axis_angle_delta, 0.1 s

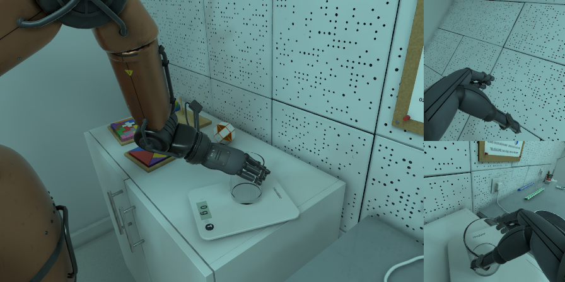R 559 -232 905, 63 21 -75, 33 -94 1, 76, tips 12 -5 104, 17 88 105, 3 79 106, -11 79 102. L 550 92 1351, 86 -51 2, -46 -79 -40, 81, tips 13 10 103, 18 -89 104, 3 -89 105, -11 -90 102. Camera 198 -670 1289, 47 74 -48, 81 -58 -9

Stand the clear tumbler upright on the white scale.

right position: 0.0 -0.1 -1.0; rotation: -0.10 -0.36 -0.93 0.1; gripper: 6.1; thumb: 0.2 2.2 0.2; index: 0.0 -1.2 0.3; middle: 0.1 -0.7 0.0; ring: 0.0 0.0 0.0
left position: 0.0 0.0 0.0
